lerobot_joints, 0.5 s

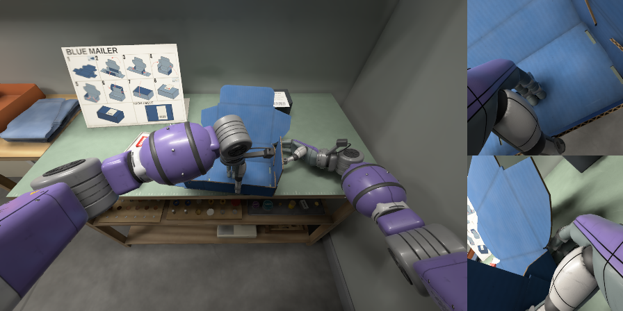R joints 54 28 -23 54 117 -63 0, 559 -140 51, -21 97 -12, 95 17 -24, 75, tips 15 3 124, 21 93 125, 4 91 126, -12 92 121. L joints 80 19 -74 97 45 -92 69, 450 -11 36, -39 2 -92, -92 2 39, 61, tips 17 -19 126, 21 -96 125, 4 -95 126, -12 -96 122. Torso joints 440. Base. Head 0 50. Camera 158 0 519, 64 0 -77, 0 -100 0
{"right_j1.pos": 54.3, "right_j2.pos": 28.5, "right_j3.pos": -23.2, "right_j4.pos": 53.5, "right_j5.pos": 116.9, "right_j6.pos": -63.3, "right_j7.pos": -0.4, "right_grip.pos": 78, "right_thumb_x.pos": 15.0, "right_thumb_y.pos": 2.5, "right_thumb_z.pos": 124.3, "right_index_x.pos": 21.4, "right_index_y.pos": 93.1, "right_index_z.pos": 124.8, "right_middle_x.pos": 3.7, "right_middle_y.pos": 91.2, "right_middle_z.pos": 125.5, "right_ring_x.pos": -12.4, "right_ring_y.pos": 92.3, "right_ring_z.pos": 121.5, "left_j1.pos": 80.4, "left_j2.pos": 19.2, "left_j3.pos": -74.0, "left_j4.pos": 97.4, "left_j5.pos": 44.9, "left_j6.pos": -92.1, "left_j7.pos": 68.9, "left_grip.pos": 64, "left_thumb_x.pos": 17.4, "left_thumb_y.pos": -19.3, "left_thumb_z.pos": 125.8, "left_index_x.pos": 20.5, "left_index_y.pos": -96.1, "left_index_z.pos": 125.2, "left_middle_x.pos": 4.2, "left_middle_y.pos": -94.7, "left_middle_z.pos": 126.0, "left_ring_x.pos": -12.4, "left_ring_y.pos": -96.2, "left_ring_z.pos": 121.7, "t1.pos": 439.6, "forward.pos": 0.0, "left.pos": 0.0, "turn_left.pos": 0.0, "pan.pos": 0.0, "tilt.pos": 50.0}

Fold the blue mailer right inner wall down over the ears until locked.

{"right_j1.pos": 45.5, "right_j2.pos": 32.9, "right_j3.pos": -23.5, "right_j4.pos": 71.6, "right_j5.pos": 120.8, "right_j6.pos": -54.1, "right_j7.pos": 17.3, "right_grip.pos": 77, "right_thumb_x.pos": 15.2, "right_thumb_y.pos": 2.2, "right_thumb_z.pos": 124.5, "right_index_x.pos": 20.6, "right_index_y.pos": 89.9, "right_index_z.pos": 126.4, "right_middle_x.pos": 3.8, "right_middle_y.pos": 90.9, "right_middle_z.pos": 125.5, "right_ring_x.pos": -12.4, "right_ring_y.pos": 91.9, "right_ring_z.pos": 121.8, "left_j1.pos": 80.0, "left_j2.pos": 18.8, "left_j3.pos": -74.2, "left_j4.pos": 95.6, "left_j5.pos": 46.2, "left_j6.pos": -91.9, "left_j7.pos": 67.7, "left_grip.pos": 65, "left_thumb_x.pos": 17.6, "left_thumb_y.pos": -22.4, "left_thumb_z.pos": 125.1, "left_index_x.pos": 21.0, "left_index_y.pos": -98.0, "left_index_z.pos": 124.8, "left_middle_x.pos": 4.9, "left_middle_y.pos": -102.4, "left_middle_z.pos": 126.1, "left_ring_x.pos": -12.3, "left_ring_y.pos": -96.0, "left_ring_z.pos": 121.5, "t1.pos": 439.2, "forward.pos": 0.0, "left.pos": 0.2, "turn_left.pos": 0.0, "pan.pos": 0.0, "tilt.pos": 50.0}
